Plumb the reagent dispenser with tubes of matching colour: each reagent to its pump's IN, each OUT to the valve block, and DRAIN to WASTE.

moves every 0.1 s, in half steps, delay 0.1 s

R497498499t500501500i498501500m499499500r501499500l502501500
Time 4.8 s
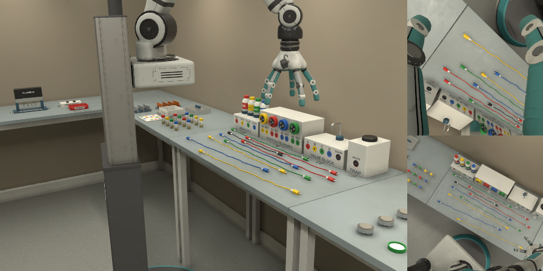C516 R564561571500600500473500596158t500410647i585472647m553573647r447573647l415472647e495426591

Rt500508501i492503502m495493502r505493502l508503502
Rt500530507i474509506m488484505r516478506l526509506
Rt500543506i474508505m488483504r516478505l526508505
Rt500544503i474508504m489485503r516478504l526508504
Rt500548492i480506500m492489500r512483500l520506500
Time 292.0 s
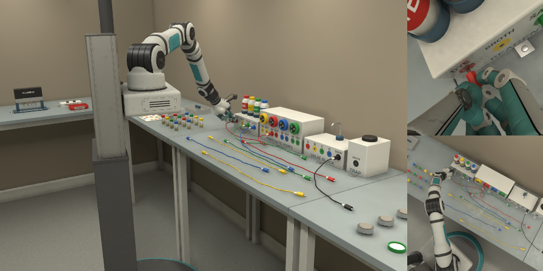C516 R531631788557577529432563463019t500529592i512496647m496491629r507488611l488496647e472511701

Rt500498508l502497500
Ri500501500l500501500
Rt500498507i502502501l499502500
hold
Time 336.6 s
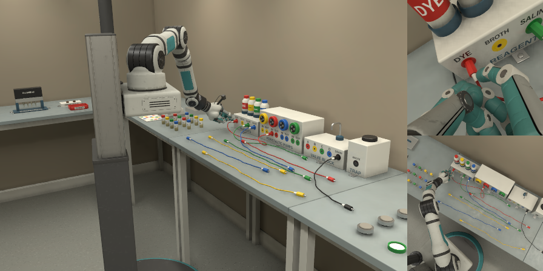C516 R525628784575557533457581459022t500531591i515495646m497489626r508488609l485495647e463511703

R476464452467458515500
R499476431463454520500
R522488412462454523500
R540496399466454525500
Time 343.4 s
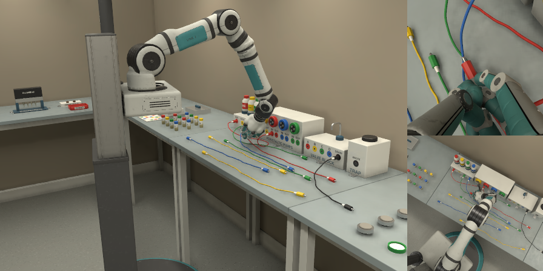C516 R545634718469577556537564433020t500530591i510499648m496491628r507488610l492498647e516500657

hold
R499506498
R499514498
R499522498
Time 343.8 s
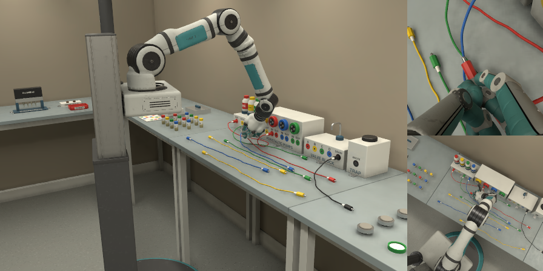C516 R545636718469577556537564433020t500530592i510499648m496491628r507487610l492498647e517501657

R499522498
R499520498
R499516498
R496510498
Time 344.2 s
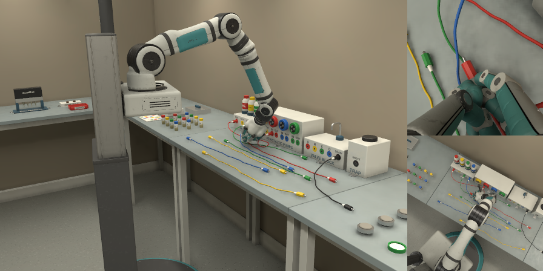C516 R546640718469577556537564433020t500530591i510499648m496491628r507488610l492498647e518505658

hold
hold
Rt500497508i504499500l496499500
hold
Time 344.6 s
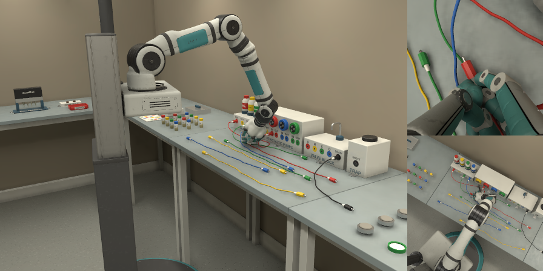C516 R545641718469577556537564433020t500530591i510499648m496491628r507488610l492498647e518506658

Rt500498508
Rt500498508i504499501l496499500
Ri502498500l497499500
Rt500497507i503498500m495497494l497499500
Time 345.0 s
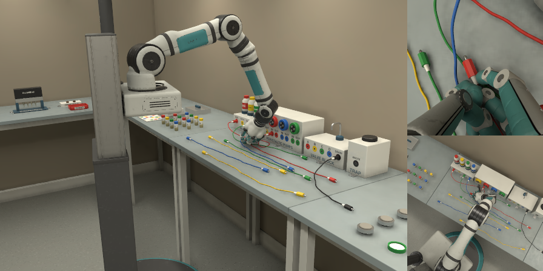C516 R545641718469577556537564433020t500531592i514498648m496491628r507488610l487496647e518506658

Rt500497506i502497500r503498493
Ri501498500l498499500
Rt500497507i500499499
hold
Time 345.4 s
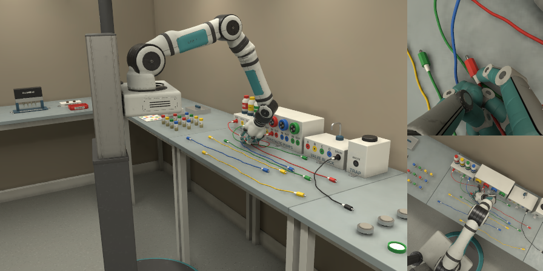C516 R545641718469577556537564433020t500530591i516495648m496491628r507488610l485496647e518506658

Rt500497508
Rt500498509
hold
R502500499500504500500
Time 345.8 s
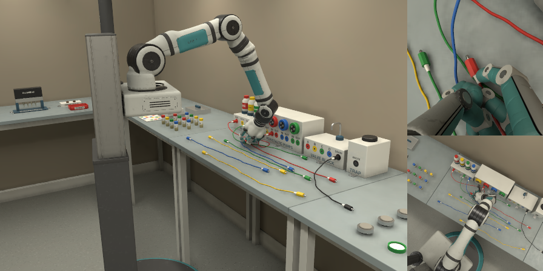C516 R545641718469577556537564433020t500531593i515495647m496491628r507488610l485495647e518506658

R503502501500506500500
R504502502500506500500t500497507
R504500502t500496506
R502500499500502500500
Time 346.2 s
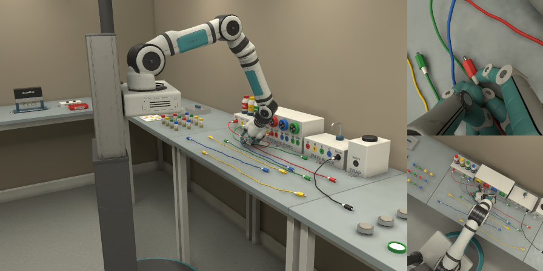C516 R546642718471577557534564431020t500531592i515495647m496491628r507488611l485495647e518506658

R499498498t500497507
hold
Rt500498508
Rt500498508
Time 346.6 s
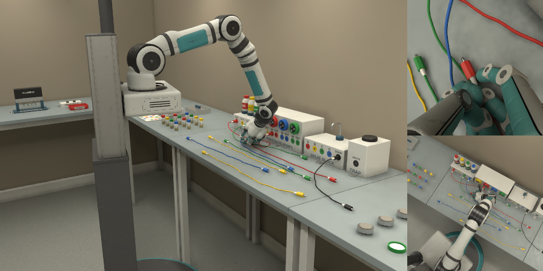C516 R546642718471577557534564431020t500530592i515495647m496491628r507488610l485495647e518506658

Rt500498508
hold
hold
Rt500497507
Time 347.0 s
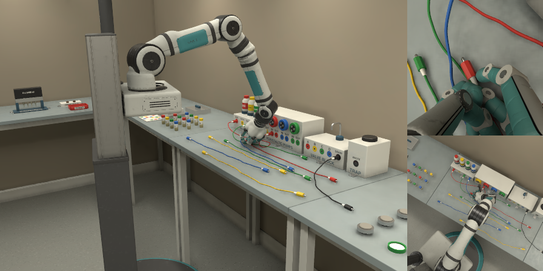C516 R546642718471577557534564431020t500531592i515495647m496491628r507488611l485495647e518506658

Rt500497506
hold
Rt500497507
Ri496501500l504501500
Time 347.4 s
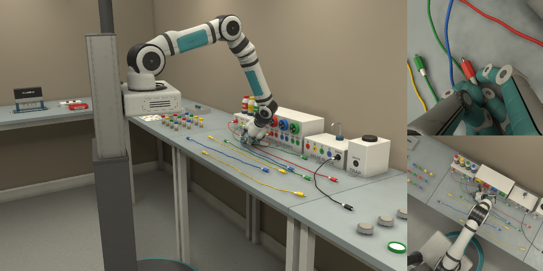C516 R546642718471577557534564431020t500530591i515495647m496491628r507488610l485495647e518506658

Rt500497508
hold
Rt500498508i496501500l504501500
Ri496501500l504501500
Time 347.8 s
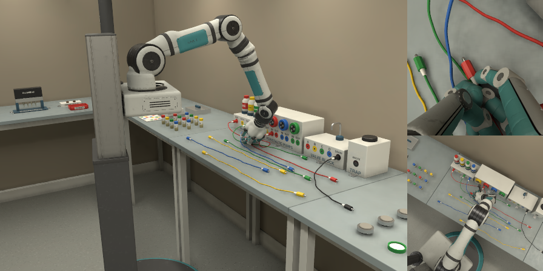C516 R546642718471577557534564431020t500530592i512496647m496491628r507488611l488496647e518506658

Rt500497507
Rt500497506r503498493l503501499
Ri496502498l504501498
Rt500497507i495502498l505502498
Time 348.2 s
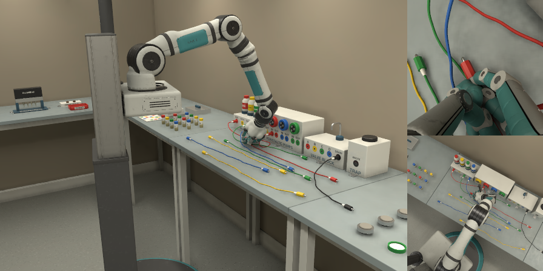C516 R546642718471577557534564431020t500530591i510497647m496491628r507488610l490497647e518506658

Rl505502498
Rt500498508i495501498
Ri494501497l506502497
Rt500498508i493501496l507501496
hold
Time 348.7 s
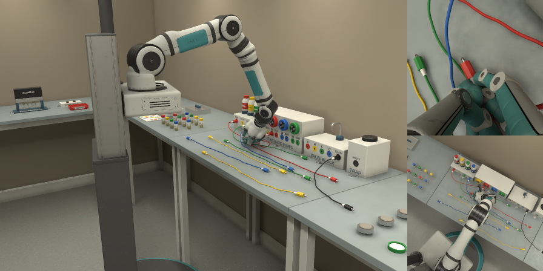C516 R546642718471577557534564431020t500531593i509497648m496491628r507488610l491497648e518506658

R499498498
R499496498
R499494498
R499490498
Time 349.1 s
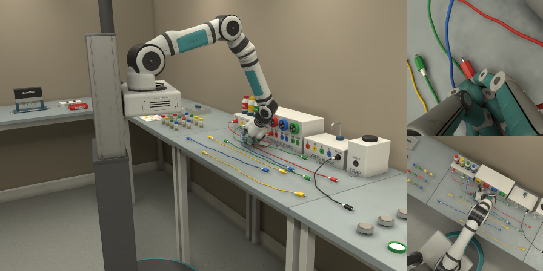C516 R546642718471577557534564431020t500531592i509498647m496491628r507488611l491498647e518506658

R499486498
R499482498
R499478498
R499474498
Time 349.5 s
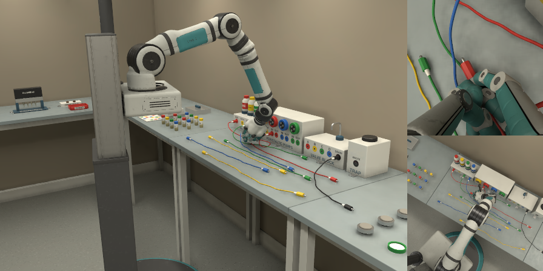C516 R546638719471577557534564431020t500531593i509498647m496491628r507488610l491498647e517503658

R499472498
R498476497
hold
hold
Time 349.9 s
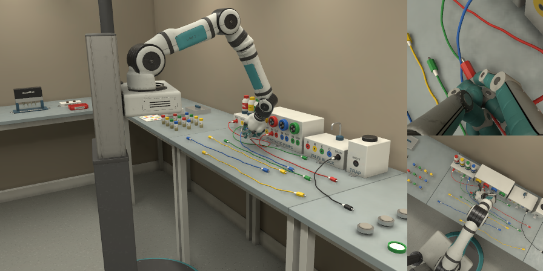C516 R546634718471577557534564431020t500531592i509498647m496491628r507488611l491498647e516500657

hold
R498488497502510503500
R496478493503520505500
R493470484502532508500
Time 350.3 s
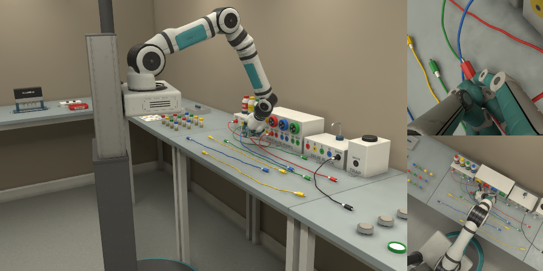C516 R546632718474576560527565429020t500531593i509498647m496491628r507488611l491498647e516497656

R489464474503542512500
R486462464502550515500
R486464457499554514500
R490470455499556514500
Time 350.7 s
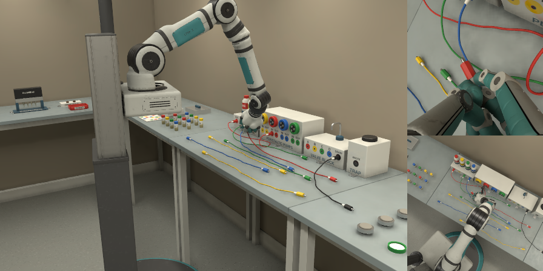C516 R544625712489573567495567426020t500531592i509498647m496491628r507488611l491498647e512487651

R496476458498556515500
R510488466497558514500
R524500474497558511500
R537514480496556509500
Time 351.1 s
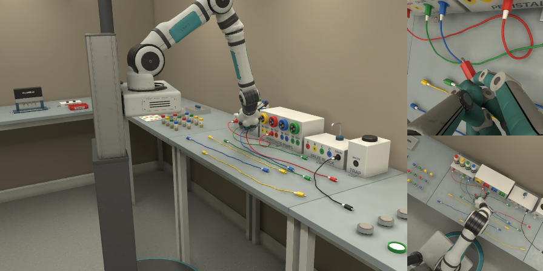C516 R547623704511574566458564435020t500531592i509498647m496491628r507488611l491498647e509480649

R548522487496556509500
R555526498498558508500
R558526507500556507500
R553522515500548504500
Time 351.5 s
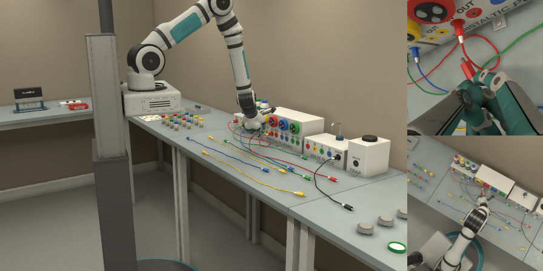C516 R559628703531577556431559457020t500531592i509498647m496491628r507488611l491498647e509484653

R545516520502540503500
R532510518502528503500
R522504513501518502500
R510500506500510500500
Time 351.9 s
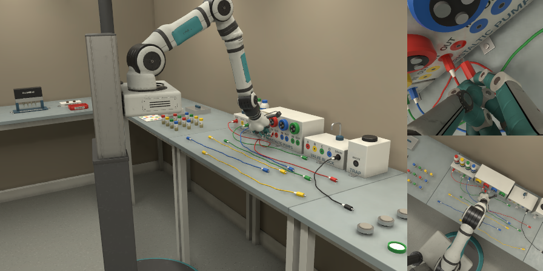C516 R567631707540577549422557474020t500531592i509498647m496491628r507488611l491498647e510488658

R503498501
hold
R499498498502500499500
hold
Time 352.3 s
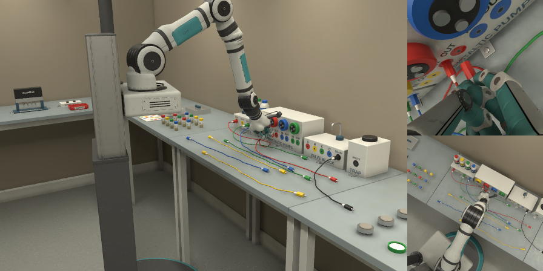C516 R567632707541577548422557476020t500531593i509498647m496491628r507488611l491498647e509488658

hold
R503496498498500501500
R507496500
R511496503
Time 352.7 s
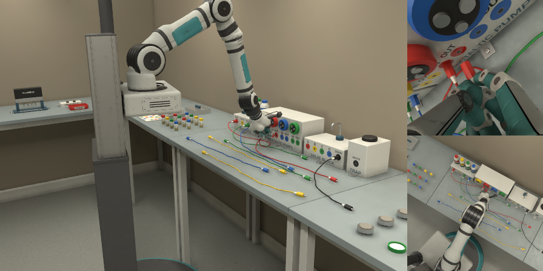C516 R568631708541578548421557475020t500531592i509498647m496491628r507488611l491498647e509488658

R509498504
R508498502
R505498501502500499500
R505498501507500489500
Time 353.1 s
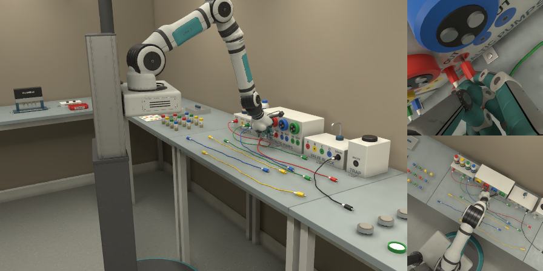C516 R570631709542577549422558476020t500531593i509499647m496491628r507488611l491499647e510489658

R508498502513500478500i498499499l506500497
R511498503518500471500i496497498l505499498
R515496505518500468500t500497506i495495498l504499498
R512496505512502477500i496495499l502497499
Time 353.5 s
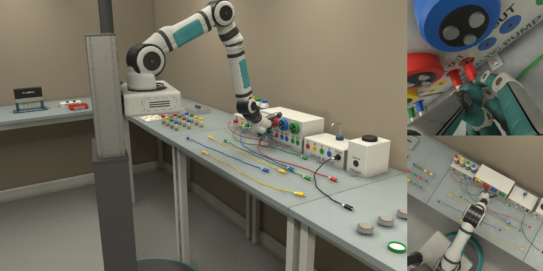C516 R572631709554564555433572482020t500531592i510502646m496491628r507488611l491502646e512494659

Rl501497500
Ri497494500l501496500
hold
R509494507502498496500t500498508m491491483r505495482
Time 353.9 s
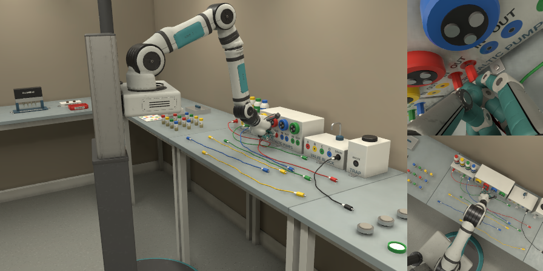C516 R572631709557561556436575484020t500530592i509502646m496491628r507488611l490502646e513495660

R512496509510498485500
R516496511517500474500t500498508
R522496513516500472500i498492501m491493484r505496484
R528492516513500476500i499490502
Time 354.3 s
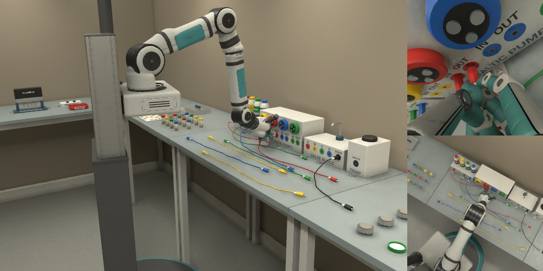C516 R573631710563548560447584489021t500531591i509505645m496490626r507488609l489504646e515501661

R530490515510500485500i498492501
R531486517
R531488517
Rm491492484
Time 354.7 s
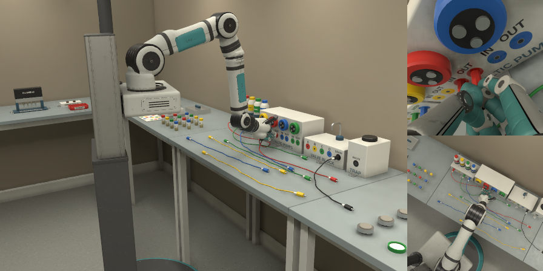C516 R574630710565544562451587491022t500531591i509509644m496490626r507488609l489509644e516504661

hold
hold
R517494509
R508496502502502499500
R496498498492502514500
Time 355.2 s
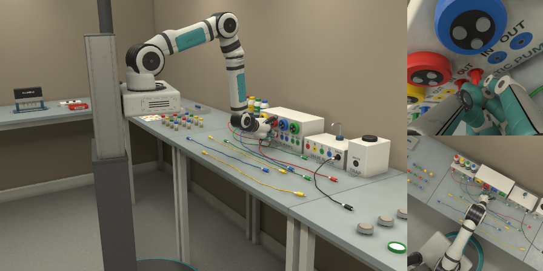C516 R574631710565544562450586491021t500531591i509507645m496490626r507488609l489508645e516503661

R488498495486502527500
R488496495489500521500
R493498497494500510500i498498499l502500499
Ri498499499l501500499
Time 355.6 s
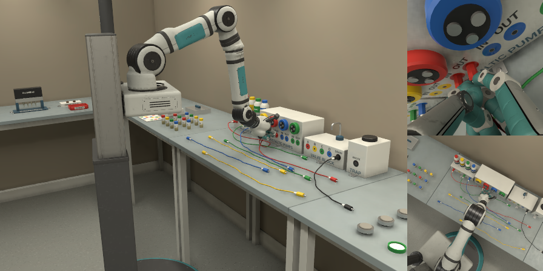C516 R572631709559557557439578485022t500531591i508497646m496490626r507488609l491499646e513497660

Ri498499499
Ri498498499l501499499
Ri497498499
R496498498i497498499m491493484l501499500
Ri497498499l501499500
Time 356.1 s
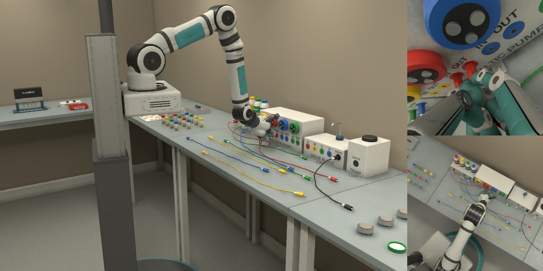C516 R572631709559557557439578485022t500531591i507495646m496490626r507488609l492498646e513497660

Ri497498499
hold
Ri497498498
hold
Ri511497501l493498501
Ri512500501m491493483
Ri510502501
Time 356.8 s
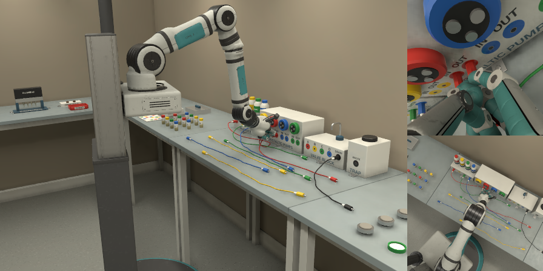C516 R572631709559557557439578485022t500531592i511491646m496489626r508488609l488496646e513497660

hold
Ri501502500
hold
Ri500501500
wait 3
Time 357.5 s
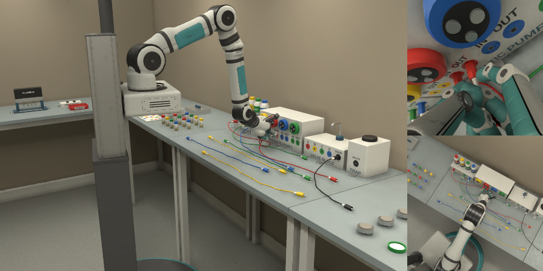C516 R572631709559557557439578485022t500532591i516494646m496490625r508488609l485495647e513497660

R485484490
R471472478498498501500
R459458459490496503500
R464456440482496506500
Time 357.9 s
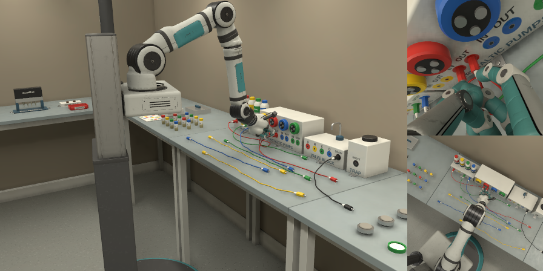C516 R567626705557559556438577482022t500531591i516495646m497490625r508488609l485495647e511490658

R502474417481500507500
R545498399481506504500
R568510392481510504500
R570512395480510502500
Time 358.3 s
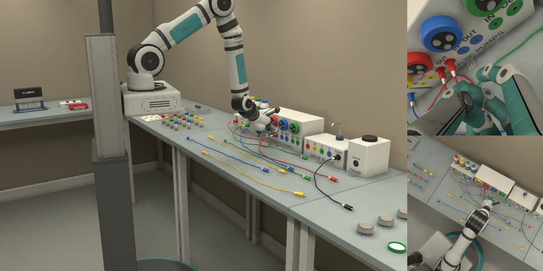C516 R575625682557570544434570473022t500532591i516495646m497490625r508488608l485495647e512483646

R570510398482510501500
R566512403484508500500
R559524427484504500500
R552536458485500502500
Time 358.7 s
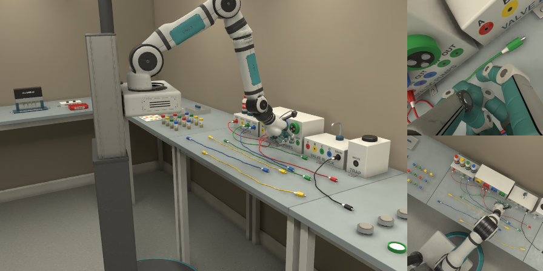C516 R588630665557575533433566468022t500531591i516495646m497490625r508488608l485495647e517486636

R537536485489498502500
R523528500493496500500
R509514504
hold
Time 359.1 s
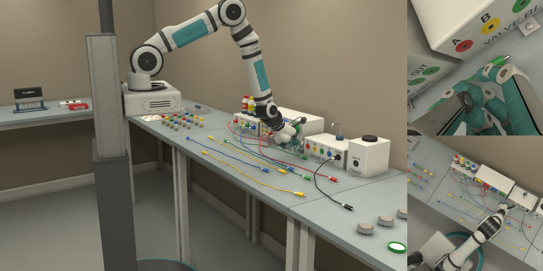C516 R593635664556577531433564463022t500532591i516495646m497490625r508488608l485495647e520493636

R497498499
hold
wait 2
R505502501500494500500m493497492r503497492
R512506505500488500500
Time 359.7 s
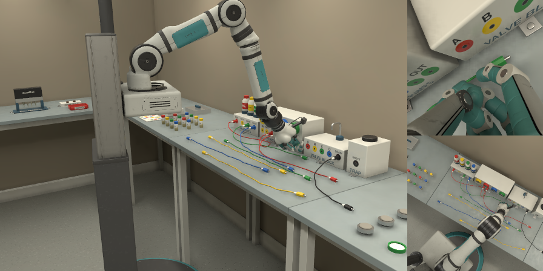C516 R593636665556576532434564462022t500531591i516495646m497490626r508488609l485495647e521493636

R518510508500480500500t500496509r503497492
R521514511500476500500t500496508m494496492r503497492
R520518509500476500500
R516518507500480500500m494496492
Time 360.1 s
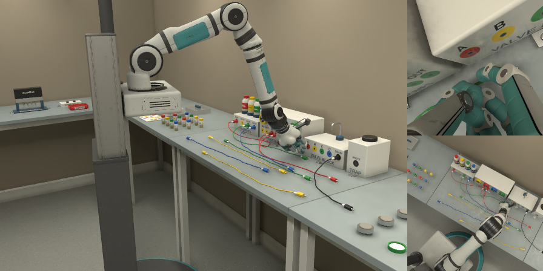C516 R597638667551577539439564453021t500531590i516495646m497490627r507488609l485495647e524498634

R504516500500488500500t500497509
R491516493
R476510487t500498510
R465502481t500497509
